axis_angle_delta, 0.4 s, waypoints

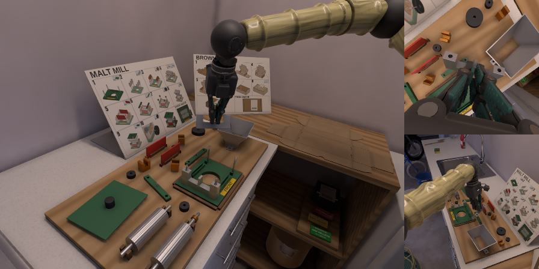R 771 -253 1083, 12 -17 -98, -82 -58 0, 5. Base. Camera 519 311 1363, 40 -77 -50, -86 -50 9

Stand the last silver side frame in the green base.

position: -3.5 4.5 0.4; rotation: -0.60 -0.27 -0.75 28.1; gripper: 0.0
base: 0.0 0.0 0.0
